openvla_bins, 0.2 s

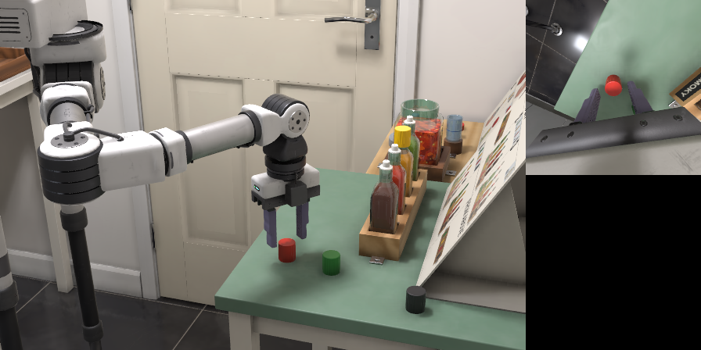R 42 107 1383, 3 91 41, 88 -22 43, 50. Base. Camera 712, -3 -91 -41

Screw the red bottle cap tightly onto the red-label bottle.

128 137 132 128 128 128 116 128 128 128
